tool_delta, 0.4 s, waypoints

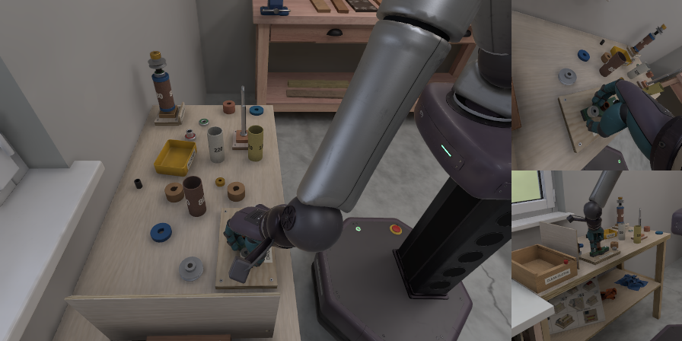R -11 515 291, 0 100 0, -68 0 74, 37, tips 15 21 124, 23 73 125, 6 73 125, -10 40 66, -22 39 59. Base. Camera 572, 1 70 71, 100 -2 0

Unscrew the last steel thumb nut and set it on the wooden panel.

R501500501500500500486t500507500i500491500m500491500r500500500l500500500 B500500500
